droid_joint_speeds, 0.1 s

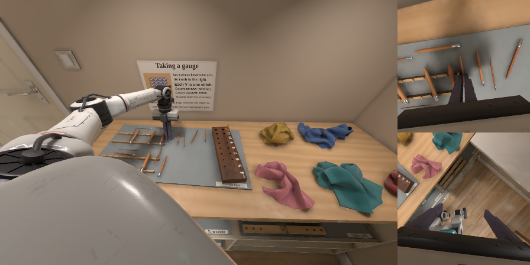R joints 6 114 34 134 -50 92 -109, 274 -280 331, 15 3 -99, -29 -95 -8, 128. L joints 55 67 -60 62 -95 91 30, 423 555 23, -14 -10 -99, 61 -79 0, 6. Torso joints 387. Base. Head 42 41. Camera 132 57 544, 56 51 -66, 67 -74 0

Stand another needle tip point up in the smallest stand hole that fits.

[0.00, -0.01, 0.00, 0.00, 0.00, 0.00, 0.00, 0.00, 0.03, 0.03, 0.01, 0.04, 0.00, 0.05, 0.02, 1.00, 0.001, 0.000, 0.000, 0.00, 0.00, 0.00]
